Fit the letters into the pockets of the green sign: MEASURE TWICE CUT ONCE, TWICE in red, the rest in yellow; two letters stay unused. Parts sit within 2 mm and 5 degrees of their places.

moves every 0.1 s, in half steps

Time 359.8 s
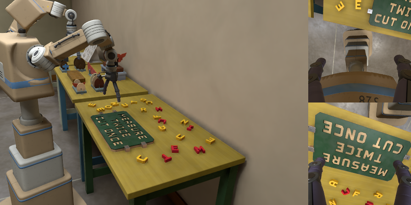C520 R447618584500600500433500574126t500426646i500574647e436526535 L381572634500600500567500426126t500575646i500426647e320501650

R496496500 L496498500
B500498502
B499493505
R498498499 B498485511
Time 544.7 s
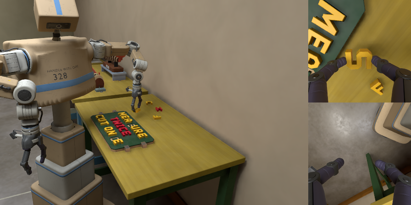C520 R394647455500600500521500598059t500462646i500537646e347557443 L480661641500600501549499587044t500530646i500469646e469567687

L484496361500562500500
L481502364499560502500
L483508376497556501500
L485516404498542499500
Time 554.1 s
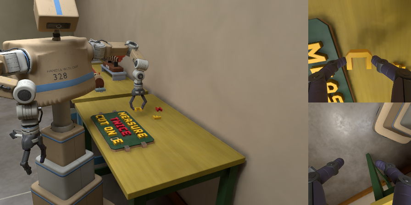C520 R394647455500600500521500598059t500462646i500537646e347557443 L481661644501600500594499534044t500529646i500469646e464567691

L455498359499492502500
L458496362500492500500
L453498360497492501500e582506353
L453498360497494501500e567488329
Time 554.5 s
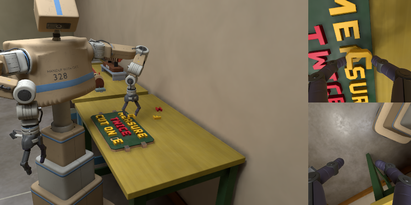C520 R394647455500600500521500598059t500462646i500537646e347557443 L472661615501600500592499538044t500529646i500469646e483570665

L456496363500494500500e548480324
L456496361500492500500e522490324
L456498361499492502500e500492337
L453498358497494501500e481488341
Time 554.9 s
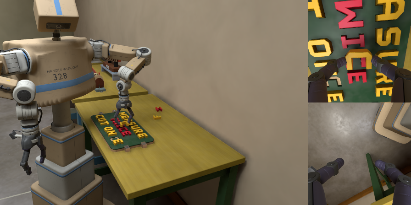C520 R394648454500600500521500598059t500462646i500537646e347556443 L464661585500600501590499543044t500529646i500469646e489567628

L456502363497494501500e467492357
L459508373498494499500e457506377
L470514405
L479516443498498499500
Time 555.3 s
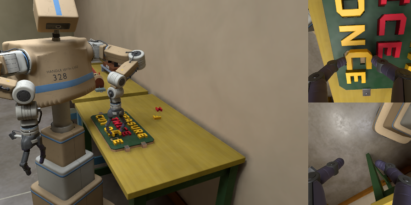C520 R394648454500600500521500598059t500462646i500537646e347557443 L456664561501600501589499546044t500529646i500469646e481567602

L490516475
L496512494
L499506502
hold
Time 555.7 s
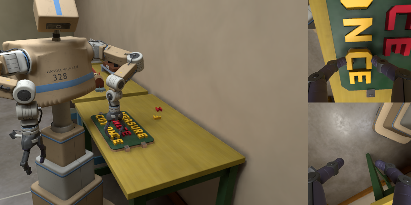C520 R394647455500600500521500598059t500462646i500537646e347557443 L456666559501600501589499547044t500529646i500469646e479570598

hold
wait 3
L500498506
hold
L500498506
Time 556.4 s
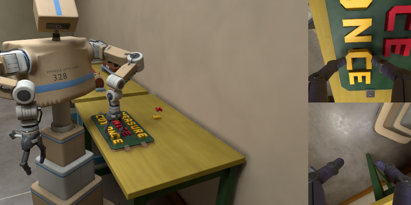C520 R394648454500600500521500598059t500462646i500537646e347557443 L456666560501600500589499546044t500529646i500469646e479570599

hold
L499498504
hold
L499498502499500502500
L500500500501500503500
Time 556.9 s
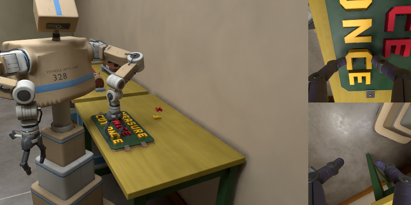C520 R394648454500600500521500598059t500462646i500537646e347557443 L456666560500600500589500546044t500529646i500469646e480570599

L500504500501500503500
L497506501
L497508503
L499508504
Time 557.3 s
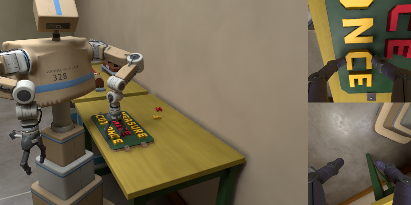C520 R394648454500600500521500598059t500462646i500537646e347557443 L456668559499600501589500546044t500529646i500469646e479571599

L500506504
L499504504
hold
hold
Lt500492498i500512498
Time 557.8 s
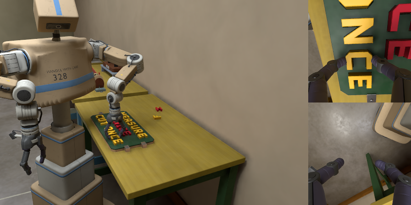C520 R394648454500600500521500598059t500462646i500537646e347557443 L456669559499600501589500546044t500529646i500469646e479572599

Lt500499500i500502500
Lt500502500i500498500
L499494502t500504500i500496500
L500478504t500507500i500494500
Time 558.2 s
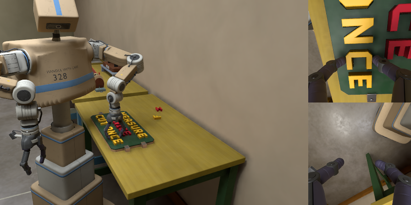C520 R394648454500600500521500598059t500462646i500537646e347557443 L456668559499600501589500546050t500533646i500466646e479572599

L500456504
L499428502i500498500
L499404502e504416501
L499392502e497392501
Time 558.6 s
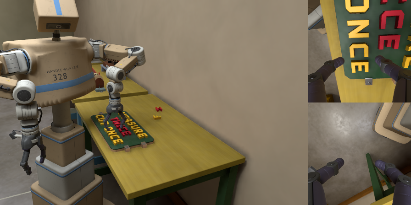C520 R394647454500600500521500598059t500462646i500537646e347557443 L456652559499600500589500546058t500538646i500463646e481562600

L499396504e492396505
L499418504e491430507
L499440504e495456509
L499468502
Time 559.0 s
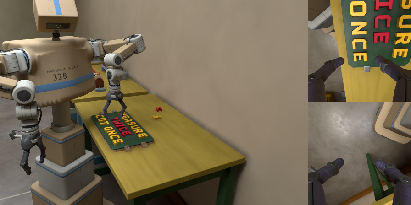C520 R394647454500600500521500598059t500462646i500537646e347556443 L456637559499600501589500546058t500538646i500463646e479545602

hold
hold
hold
hold
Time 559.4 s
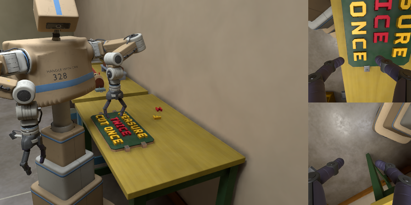C520 R394648454500600500521500598059t500462646i500537646e347556443 L456637559499600501589500546058t500538646i500463646e479544602

hold
hold
hold
hold
